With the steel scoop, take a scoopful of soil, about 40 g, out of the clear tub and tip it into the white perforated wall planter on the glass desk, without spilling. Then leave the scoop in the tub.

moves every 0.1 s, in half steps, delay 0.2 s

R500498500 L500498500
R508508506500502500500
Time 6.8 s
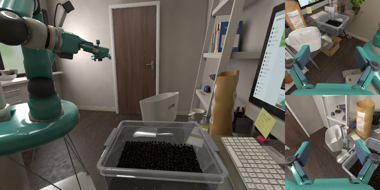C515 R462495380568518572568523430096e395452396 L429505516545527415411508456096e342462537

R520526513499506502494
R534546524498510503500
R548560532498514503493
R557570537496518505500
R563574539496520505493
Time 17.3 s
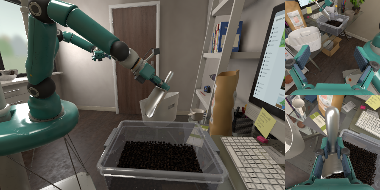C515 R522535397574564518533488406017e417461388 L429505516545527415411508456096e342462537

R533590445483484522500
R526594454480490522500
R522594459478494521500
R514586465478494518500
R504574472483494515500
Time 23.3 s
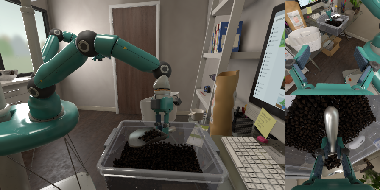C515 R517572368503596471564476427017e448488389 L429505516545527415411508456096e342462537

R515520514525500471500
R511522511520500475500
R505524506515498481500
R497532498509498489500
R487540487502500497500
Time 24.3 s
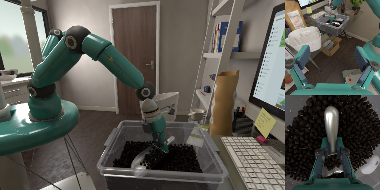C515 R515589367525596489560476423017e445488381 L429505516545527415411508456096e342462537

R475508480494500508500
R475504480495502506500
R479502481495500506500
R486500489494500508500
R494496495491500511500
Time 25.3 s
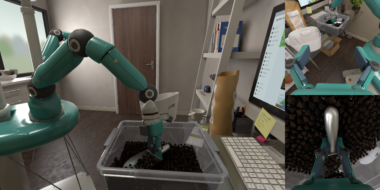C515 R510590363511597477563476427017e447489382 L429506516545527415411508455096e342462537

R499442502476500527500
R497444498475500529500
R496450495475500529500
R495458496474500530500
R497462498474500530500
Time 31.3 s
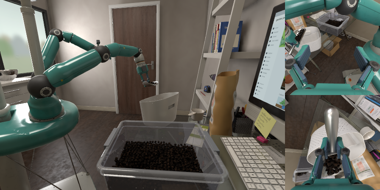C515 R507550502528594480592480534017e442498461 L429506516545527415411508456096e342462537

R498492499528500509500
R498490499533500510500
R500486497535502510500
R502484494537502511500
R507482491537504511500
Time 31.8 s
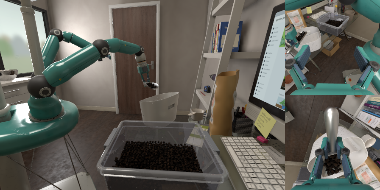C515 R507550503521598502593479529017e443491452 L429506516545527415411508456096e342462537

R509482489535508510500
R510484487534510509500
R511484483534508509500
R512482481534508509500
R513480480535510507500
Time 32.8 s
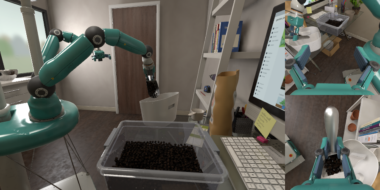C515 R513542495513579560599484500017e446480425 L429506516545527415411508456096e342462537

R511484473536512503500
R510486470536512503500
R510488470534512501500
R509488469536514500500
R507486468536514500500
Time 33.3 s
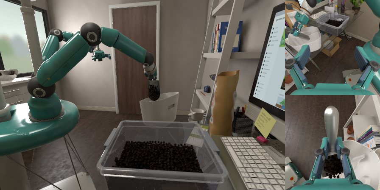C515 R517539487520553582598490483017e446478411 L429505516545527415411508456096e342462537

R506488466534514499500
R504490465535514497500
R501492466536514495500
R501494466535514494500
R500496464535516494500
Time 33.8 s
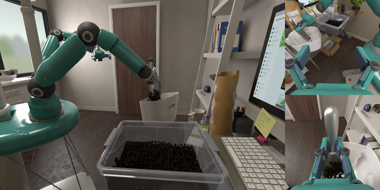C515 R518538479531527591595496469017e446479405 L429506516545527415411508456096e342462537

R499500466535516494500
R496504469532514495500
R495504471529512492500
R492504474526512492500
R492504478521510493500
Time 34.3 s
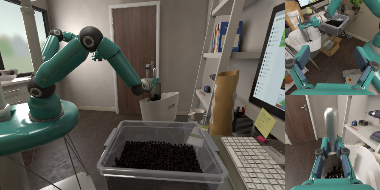C515 R518539469545494589589503455017e450486400 L429506516545527415411508456096e342462537

R495502486511506496500
hold
hold
R497496500
hold
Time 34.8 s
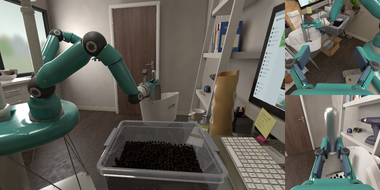C515 R517540466549484585587504451017e452489399 L429505516545527415411508456096e342462537

R498496499502500501500
hold
hold
hold
hold
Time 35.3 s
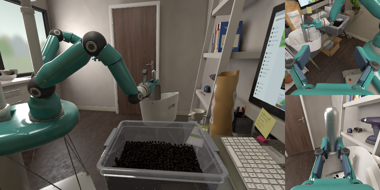C515 R517539466549484585587505451017e452489399 L429505516545527415411508456096e342462537

hold
hold
hold
hold
hold
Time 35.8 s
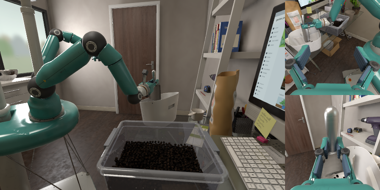C515 R517539466549484585587505451017e452489399 L429505516545527415411508456096e342462537

hold
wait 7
R505490506492496504500
R512482514483492509500
R515474517475490513500
R516470515471490515500
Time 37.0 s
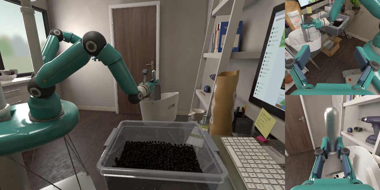C515 R518539466549486586587505452017e451488399 L429506516545527415411508456096e342462537

R517468513467490517500
R515470514467490517500
R513476515467492517500
R511480519466494514500
R510484520466494514500
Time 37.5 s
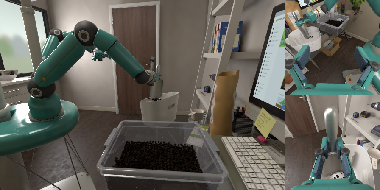C515 R522532471539521590591506460017e444478401 L429505516545527415411508456096e342462537

R507490523467496513500
R506498528466498511500
R502504530464498510500
R498510529464500510500
R496514528464502510500
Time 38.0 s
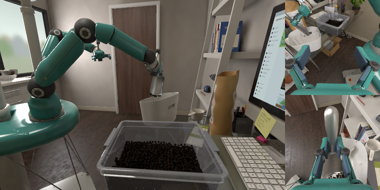C515 R525530478531552580592504462017e443476409 L429505516545527415411508455096e342462537

R493518522464504507500
R491520515464504507500
R492520504462506506500
R493520489462510506500
R495516474464512505500
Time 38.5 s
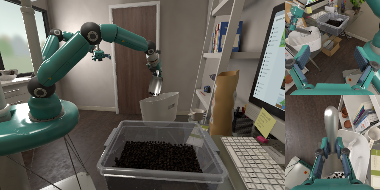C515 R524534484527575560591499460017e445477418 L429506516545527415411508455096e342462537

R495512458464514505500
R496508436466516504500
R500506419472516504500
R501506407478514506500
R501508404485514506500
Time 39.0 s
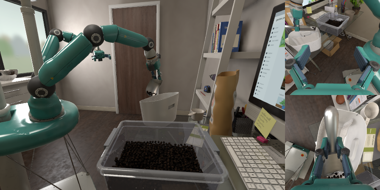C515 R523539476528592529587489451017e445478423 L429506516545527415411508456096e342462537

R502508400488514506500
R501510394491512505500
R501514392494512505500
R499518390495512504500
R499522390496512502500
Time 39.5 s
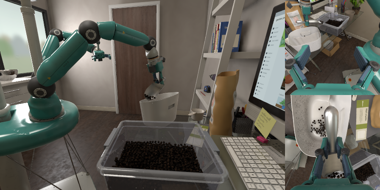C515 R524542449526596512580486442017e443476414 L429506516545527415411508456096e342462537

R497524389499514502500
R496526391499514502500
R495528392497514500500
R495530392496514502500
R495530392496514499500
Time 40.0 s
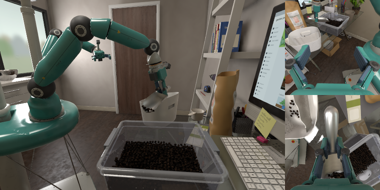C515 R523550417525597507572486432017e440475399 L429505516545527415411508456096e342462537

R492532393496516499500
R491534394496516499500
R491534394496518499500
R491534394494518501500
R491532397493518499500
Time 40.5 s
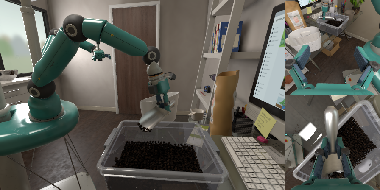C515 R522560388526597500562484423017e440477389 L429505516545527415411508456096e342462537

R489530406493516499500
R490534431493512502500
R495540461494508505500
R499548484492504507500
R501554496493502509500
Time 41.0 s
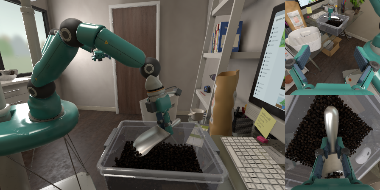C515 R519569366525597493552480417017e441482383 L429505516545527415411508456096e342462537

R500552500493500509500
R500546500494500508500
R500538500494500508500
R499532502494500508500
R499528502495500506500
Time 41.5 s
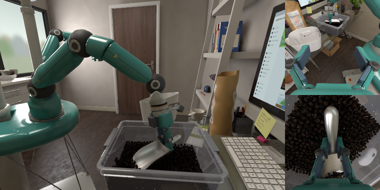C515 R520584364516598486552479417017e449492383 L429505516545527415411508455096e342462537

R500524500495500506500
R500520500496500505500
R499518502496500505500
hold
hold
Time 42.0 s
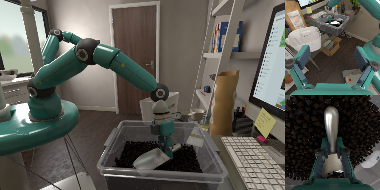C515 R520591364511598482553479418017e452497384 L429505516545527415411508455096e342462537

R498500499
hold
hold
hold
R500500500502500501523
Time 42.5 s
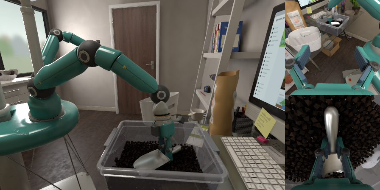C515 R520592364510598481553478418017e453498384 L429505516545527415411508456096e342462537

hold
hold
hold
hold
hold
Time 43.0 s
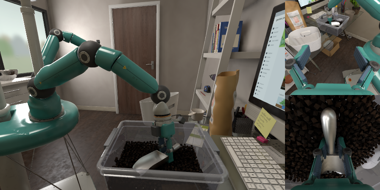C515 R520593364509598481553479418035e453499384 L429506516545527415411508456096e342462537

R498490499
R498468499
R500444500
R500426500
R498416499
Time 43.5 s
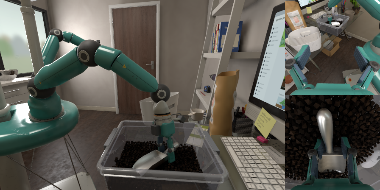C515 R520590364509598481553479418040e452497384 L429506516545527415411508456096e342462537

R498412499
R500412500
R500412500
R500412500
R498414499
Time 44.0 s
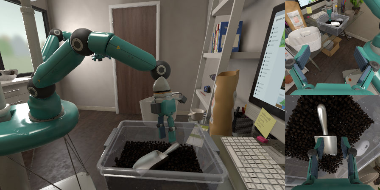C515 R520569364510598481553479418040e447488386 L429505516545527415411508456096e342462537

R498422499
R500434500
R500456500
R500478500
hold
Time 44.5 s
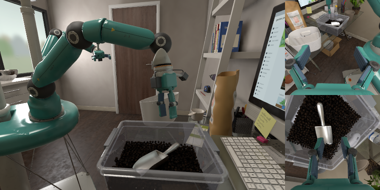C515 R520547364509598481553479418040e444482387 L429505516545527415411508456096e342462537

hold
hold
hold
hold
hold
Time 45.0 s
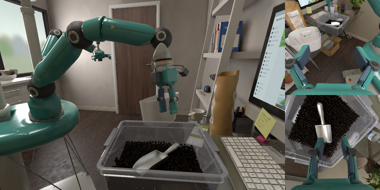C515 R520545364509598481553479418040e444482388 L429505516545527415411508456096e342462537

hold
hold
hold
hold
hold
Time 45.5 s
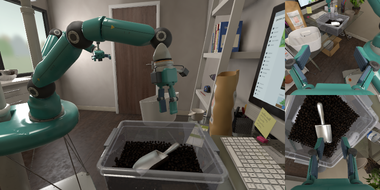C515 R520545364509598481553479418040e444482388 L429505516545527415411508456096e342462537

done
